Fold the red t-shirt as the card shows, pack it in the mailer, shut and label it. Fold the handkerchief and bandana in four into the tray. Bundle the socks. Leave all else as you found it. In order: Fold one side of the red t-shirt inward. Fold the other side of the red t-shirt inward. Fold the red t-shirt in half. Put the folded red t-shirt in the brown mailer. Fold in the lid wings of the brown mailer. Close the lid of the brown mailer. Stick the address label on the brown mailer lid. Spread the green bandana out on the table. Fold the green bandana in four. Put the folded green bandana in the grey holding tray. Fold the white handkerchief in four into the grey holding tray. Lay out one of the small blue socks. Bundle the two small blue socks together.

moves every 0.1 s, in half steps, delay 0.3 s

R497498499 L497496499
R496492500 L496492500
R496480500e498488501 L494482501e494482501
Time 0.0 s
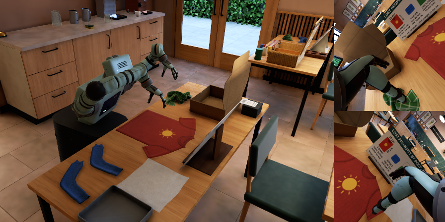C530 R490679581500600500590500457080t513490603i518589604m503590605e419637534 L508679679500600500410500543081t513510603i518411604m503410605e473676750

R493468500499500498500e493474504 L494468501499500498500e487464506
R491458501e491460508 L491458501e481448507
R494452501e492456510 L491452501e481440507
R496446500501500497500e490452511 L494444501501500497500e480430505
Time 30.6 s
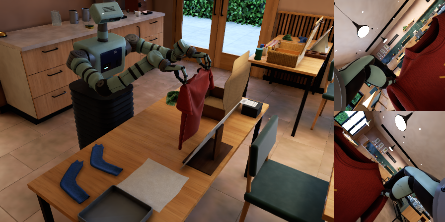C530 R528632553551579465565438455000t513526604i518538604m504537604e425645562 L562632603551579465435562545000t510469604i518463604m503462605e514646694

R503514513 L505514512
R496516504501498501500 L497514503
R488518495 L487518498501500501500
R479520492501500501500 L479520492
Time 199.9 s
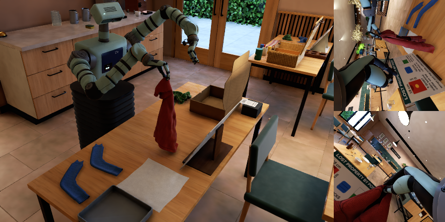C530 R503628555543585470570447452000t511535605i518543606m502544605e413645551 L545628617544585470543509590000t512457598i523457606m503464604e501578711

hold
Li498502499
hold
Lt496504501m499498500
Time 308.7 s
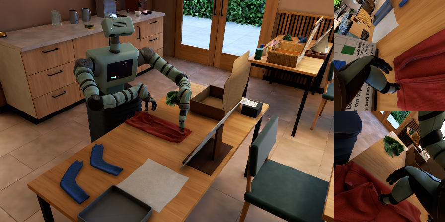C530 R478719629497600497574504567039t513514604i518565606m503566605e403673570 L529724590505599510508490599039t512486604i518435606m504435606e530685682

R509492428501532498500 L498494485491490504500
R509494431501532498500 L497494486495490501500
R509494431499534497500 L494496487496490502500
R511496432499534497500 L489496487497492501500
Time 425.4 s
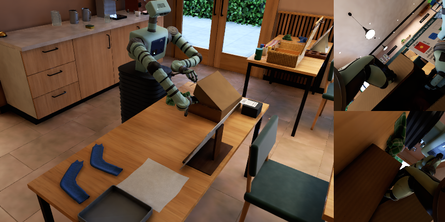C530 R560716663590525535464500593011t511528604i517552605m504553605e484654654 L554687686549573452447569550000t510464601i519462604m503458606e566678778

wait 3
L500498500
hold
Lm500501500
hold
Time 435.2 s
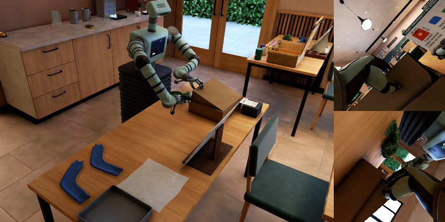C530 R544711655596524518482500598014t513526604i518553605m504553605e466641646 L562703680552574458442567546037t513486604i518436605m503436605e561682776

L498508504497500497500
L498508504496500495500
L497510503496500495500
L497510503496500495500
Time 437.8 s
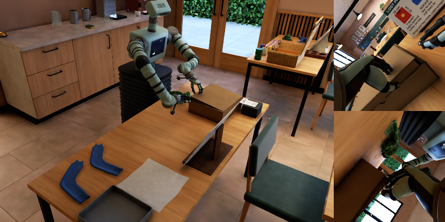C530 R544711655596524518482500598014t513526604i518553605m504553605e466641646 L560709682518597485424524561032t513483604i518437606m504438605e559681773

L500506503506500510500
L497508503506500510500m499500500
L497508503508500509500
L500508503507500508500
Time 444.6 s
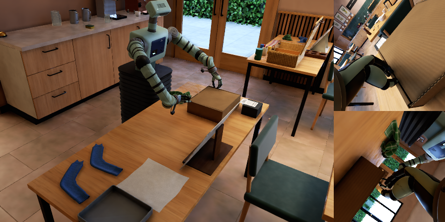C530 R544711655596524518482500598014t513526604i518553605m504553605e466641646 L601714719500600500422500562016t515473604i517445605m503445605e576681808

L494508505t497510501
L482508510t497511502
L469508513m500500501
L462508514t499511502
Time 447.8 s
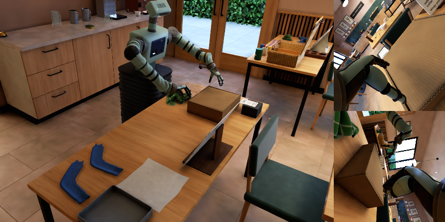C530 R542703654563575482569457558000t512535604i518542605m503542605e449626644 L598703711506600494427509567081t512511603i517412605m503411605e577679803

R508492506520524517500 L510494472489508491500
R511490504520524517500 L515492468489510491500
R512490505520526517500 L517490467488512489500
R511492506520526517500 L515494468488512489500
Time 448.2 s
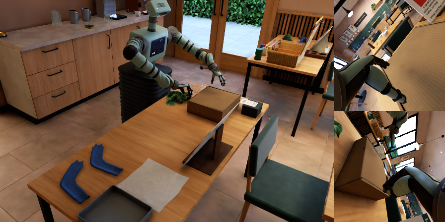C530 R544702654548586483584460537000t512535604i518542605m503542605e449624645 L601702704511598486432518571081t512511603i517412605m503410605e577678800

R512490505517526517500 L514494467487510488500
R512492505517524517500 L515494466485510489500
R514494507517522517500t501503499 L517496467487512491500
R514494507516520515500 L514496470488510489500
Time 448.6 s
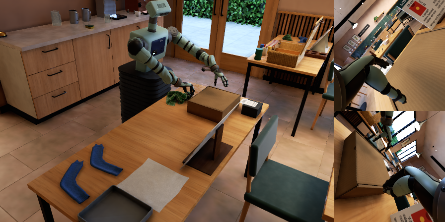C530 R546701655534593489594468513000t512535604i518542605m503542605e458616647 L605701696518596477440529574081t512511603i517412605m503410605e576677797

R510494505512516511500 L512496477491508492500
R505496503509512508500e519494507 L507496483493506495500
R503496503 L502496493
R498496504 L498498501499502498500
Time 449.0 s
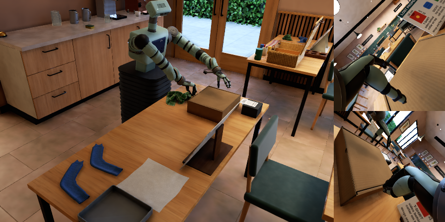C530 R549700656522597497597477496000t512535604i518542605m503542605e466609651 L608700688522592468448539576081t512511603i517412605m503410605e576676794

L498498504499500498500
R500496503
hold
hold
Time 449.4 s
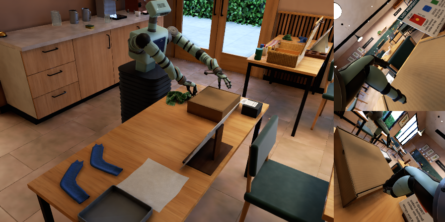C530 R549700657521598499598479493000t512535604i518542605m503542605e467609651 L609700687523591466450541576081t512511603i517412605m503410605e576676794

L498496501
hold
R498494501e504500502 L498494501e509500498
Re503500503 Le511508498
R500496503e503502503 L500496503e511516498
R500494503e500502503 Le514520498
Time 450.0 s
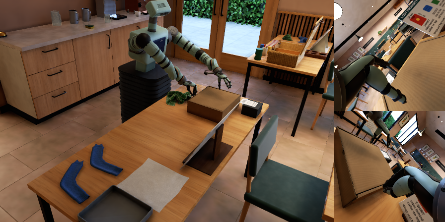C530 R549700657521598499598479493000t512535604i518542605m503542605e467609652 L609700687523591465450541576081t512511603i517412605m503410605e576676793

Re498504504 Le519526497
R498492501e497506505 Le520530496
Re493512504 L498492501e520530493
Re485522497 Le522530492
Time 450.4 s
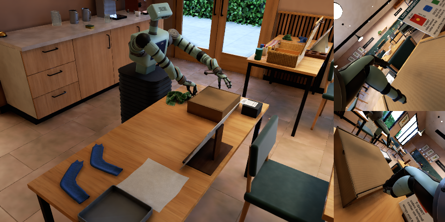C530 R549700657521598499598479493000t512535604i518542605m503542605e466609652 L609700687523591466450541576081t512511603i517412605m503410605e579681793

Re478532493 Le522532492
Re475538490 Le523534490
R500496503e477540491 Le522534489
Re481538493 L500498503e522532489
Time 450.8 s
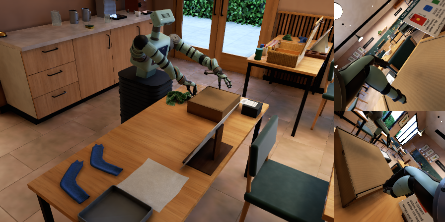C530 R549700657521598499598479493000t512535604i518542605m503542605e461614652 L609700687523591466450541576081t512511603i517412605m503410605e584688792

Re483536493 Le519526489
R498498501e486534493 L497496503e515524490
Re493528495 L497496503e512520490
R498498504 L498498501e509514492
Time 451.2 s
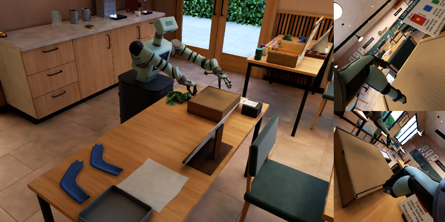C530 R549700657521598499597479493000t512535604i518542605m503542605e455622650 L609700687523591466450541576081t512511603i517412605m503410605e589695790

R498500504e503514497 L500500503e506510495
Re505508496
R498498501
hold
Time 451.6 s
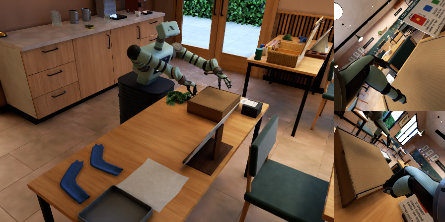C530 R549700657521598499597479493000t512535604i518542605m503542605e452627649 L609700687523591465450541576081t512511603i517412605m503410605e592699789

hold
hold
hold
L498498501
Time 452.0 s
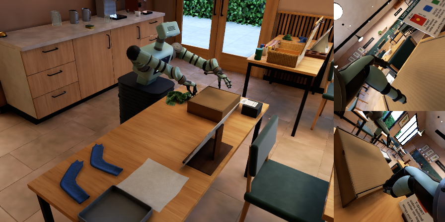C530 R549700657521598499598479493000t512535604i518542605m503542605e452627649 L609700687523591465450542576081t512511603i517412605m503410605e591698789

hold
hold
L521500469491496492500
L544504435480492486500
L551506424476490484500
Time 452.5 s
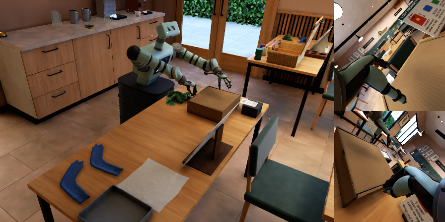C530 R549700657521598499598479493000t512535604i518542605m503542605e452627649 L609700687523591466450541576081t512511603i517412605m503410605e591699789

L551504424476490481500
L551502424475488480500
L549504428476490481500
L538516443484494488500
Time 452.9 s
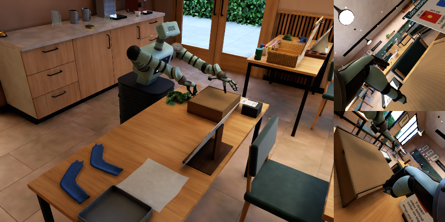C530 R549700656521598499598479493000t512535604i518542605m503542605e452627649 L620701670535581454451558565081t512511603i517412605m503410605e586700777

L531530460
L528536468
L524536476
L514522488
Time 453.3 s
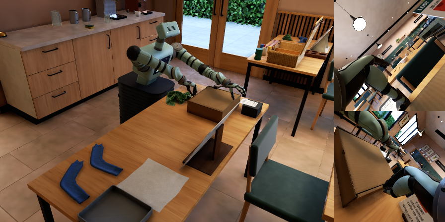C530 R549700656521598499598479493000t512535604i518542605m503542605e452627649 L630705657545573448453569555081t512511603i517412605m503410605e579697764

hold
hold
hold
hold
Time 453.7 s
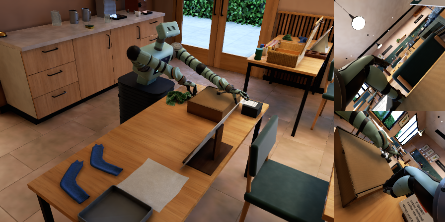C530 R549700656521598499598479493000t512535604i518542605m503542605e452627649 L634711652545572447453569555081t512511603i517412605m503410605e574693757

hold
L497496505
L497496508
hold
hold
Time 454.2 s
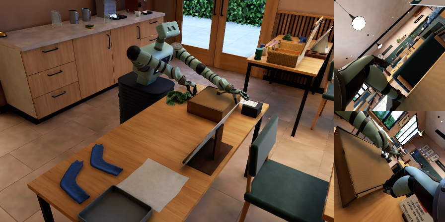C530 R549700656521598499598479493000t512535604i518542605m503542605e452627649 L634711653545572447453569555081t512511603i517412605m503410605e574693757

hold
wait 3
L495496507
L491494511
L489496512
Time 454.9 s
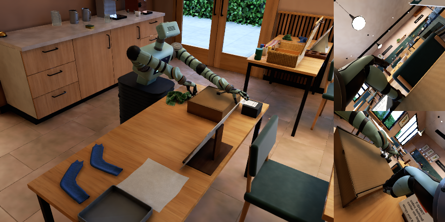C530 R549700657521598499598479493000t512535604i518542605m503542605e452627649 L634711653545572447453569555081t512511603i517412605m503410605e575694758

L488496510
L488494510
L491496511
L491496511
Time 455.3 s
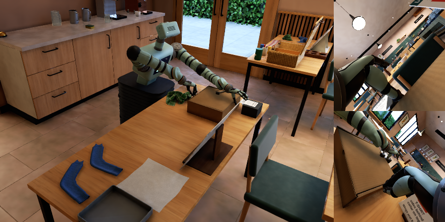C530 R549700657521598499598479493000t512535604i518542605m503542605e452627649 L632711654545572447453569555081t512511603i517412605m503410605e576696760

L488496510e507504508
L488496510t501501500
L491496511
L489496509
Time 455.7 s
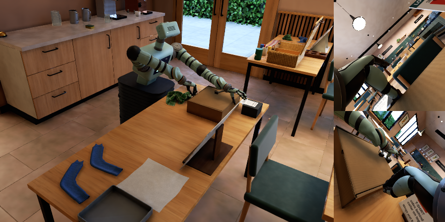C530 R549700657521598499598479493000t512535604i518542605m503542605e452627649 L630711656545572447453569555081t512510603i517412605m503410605e577698763

L488496510
L488496510t501502499
L489496509t501503499
L489496509
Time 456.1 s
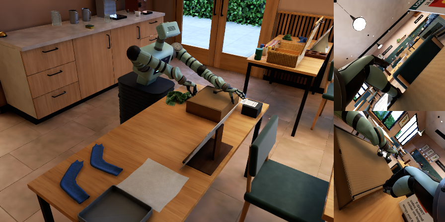C530 R549700657521598499598479493000t512535604i518542605m503542605e452627649 L627710657545572447453569555081t513509604i517412605m503410605e578701765

L491496511
L491496511t501503499
hold
L495498504t500503499
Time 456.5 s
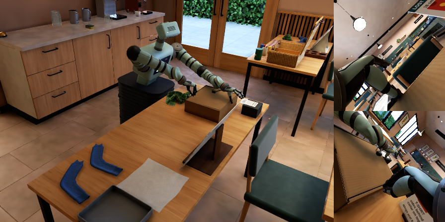C530 R549700656521598499598479493000t512535604i518542605m503542605e452627649 L625710659545572447453569555081t513510603i517412605m503410605e578703767

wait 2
Lt501503498
hold
L498496504499500498500
hold
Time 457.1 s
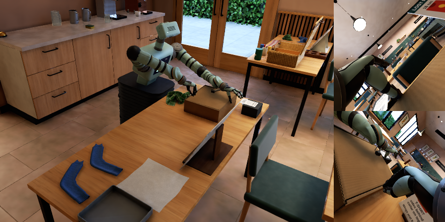C530 R549700657521598499598479493000t512535604i518542605m503542605e452627649 L625710659545572447453569555081t513510603i517412605m503410605e579703768

hold
Lt498500499
Lt501500500
L501490504t500492503i500503500m500504500
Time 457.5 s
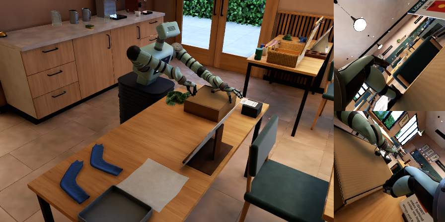C530 R549700657521598499598479493000t512535604i518542605m503542605e452627649 L625710659545572447454570555081t513512601i517412605m503410605e578704768

L505460509t500486503i500509500m500509500
L509428516t499484502i500511500m500513500
L515424542t499488500i501509499m500513500e535472531
Rt501504500i499497499 L518438564t500491500i501509500m500512501
L511462546t500489500i500512500m500512500
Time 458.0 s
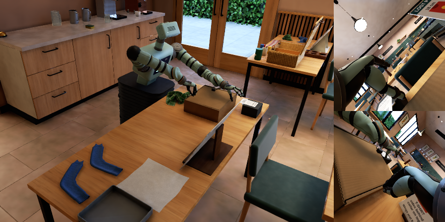C530 R549700656521598499598479493000t512535604i518542605m503542605e452627649 L626702661545572447454570555067t513499605i517422606m503419605e581701769

Rt501503499i500497499 Lt500486500i500512500m500512500
Li500512500m500512500
L498498501t500496500i500502500m500502500
Lt501485497i500510498m500505499
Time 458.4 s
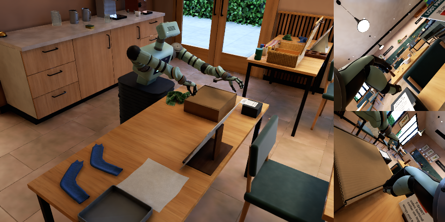C530 R549700657521598499598479493000t512536604i518543606m503542605e452627649 L628694669545572447454570555035t513484605i518436605m503436605e586699776

Lt500498500i500503500m500503500
L500496503t501492498i500507499m500505499
Lt499505501i500498501m500501500
hold
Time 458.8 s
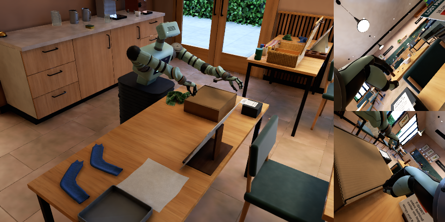C530 R549700657521598499598479493000t512535604i518542605m503542605e452627649 L628694669545572447454570555019t513474603i518444605m503441605e586699776

L500498503
Li500499500
Rt501504500 Lt500501500
L501494504500500497500
Rt501504499 L507488505501502486500
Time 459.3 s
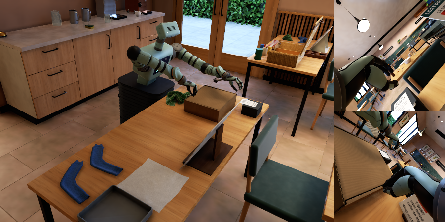C530 R549700657521598499598479493000t512535604i518542605m503542605e452627649 L629694669545572447454570555024t512479604i518442606m503443605e586699776

L518474508507506465500e507492508
Rt501503498 L529460512514512440500e510488512
L536450517522516415500e514484519
L533444519530518394500e518482524
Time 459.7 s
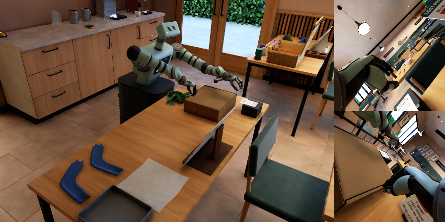C530 R549700657521598499598479493000t512536604i518542606m503543605e452627649 L631692669553566448464574557024t512479604i518442605m503443605e587698777

L525446520540520375500e521480530
L514460522552522362500e520476533
L505480524562524354500e520474535
L501508531569528353500e519474537
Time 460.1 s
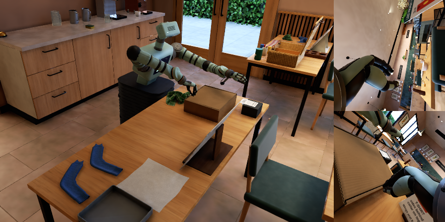C530 R549700657521598499598479493000t512536604i518542606m503543605e452627649 L639678673585514449539550577025t512479604i518442605m503442605e592694783

L504540541575532358500e517476538
L510560552577534369500e514474535
L521576564576534386500e511476531
L527578571573532407500e508478528
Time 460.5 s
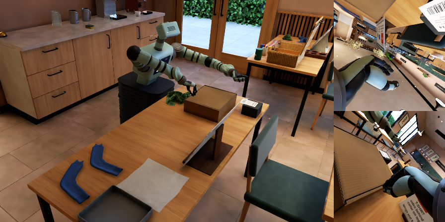C530 R549700657521598499598479493000t512536604i518542606m503543605e452627649 L639680679560466428559458569025t512479604i518442605m503442605e596687793

L529570573565528428500e506480522
L528554566553522449500e503484513
L521534548536514469500e501490504
L509516526518506484500
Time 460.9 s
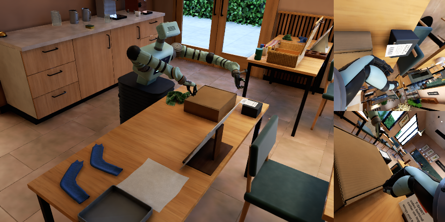C530 R549700657521598499598479493000t512536604i518542606m503543605e452627649 L644698693518485403515403518025t512479604i518442605m503442605e598683801

L501502510506502495500
hold
L497496500
hold
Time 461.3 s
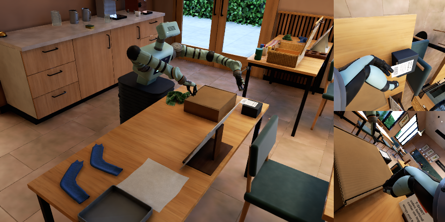C530 R549700657521598499598479493000t512536604i518542606m503543605e452627649 L647704699509500400500400500025t512479604i518442605m503442605e599681803

L496510498
L492544488
L492570475
L494576463
L497558463
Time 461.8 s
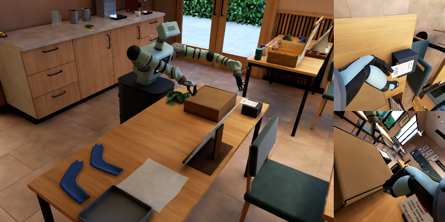C530 R549700657521598499598479493000t512536604i518542606m503543605e452627649 L646706699510500400500400500025t512479604i518442605m503442605e598683802

L497528481
L495504497
hold
hold
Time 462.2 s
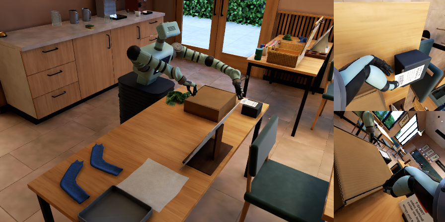C530 R549700657521598499598479493000t512536604i518542606m503543605e452627649 L646721691509500400500400500025t512479604i518442605m503442605e595690793

hold
hold
L497496500
hold
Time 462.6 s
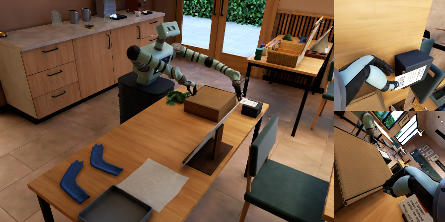C530 R549700657521598499598479493000t512536604i518542606m503543605e452627649 L646721691510500400500400500025t512479604i518442605m503442605e595690793

hold
hold
L497496497
L496496493
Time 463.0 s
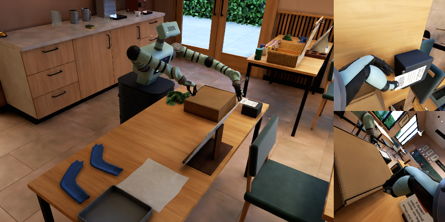C530 R549700657521598499598479493000t512536604i518542606m503543605e452627649 L646721690510500400500400500025t512479604i518442605m503442605e595690793

L498496491
L498496491
L498496491
L498496491
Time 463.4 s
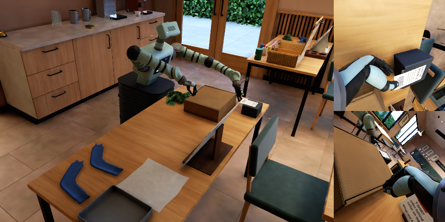C530 R549700657521598499598479493000t512536604i518542606m503543605e452627649 L646722689509500400500400500025t512479604i518442605m503442605e595690790

L498496491
L499496493
L498498491
L498496491
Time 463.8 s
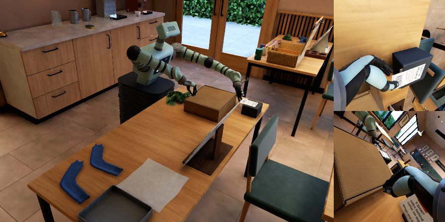C530 R549700657521598499598479493000t512536604i518542606m503543605e452627649 L646722686509500400500400500025t512479604i518442605m503442605e594690787

L496496493
L496496495
L497496500
hold
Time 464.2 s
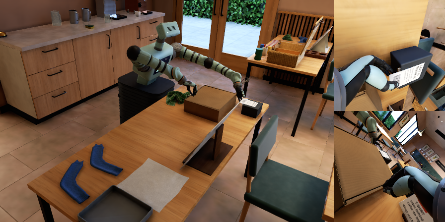C530 R549700657521598499598479493000t512536604i518542606m503543605e452627649 L646722684509500400500400500025t512479604i518442605m503442605e593689783

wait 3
L497496505
L495496507
hold
hold
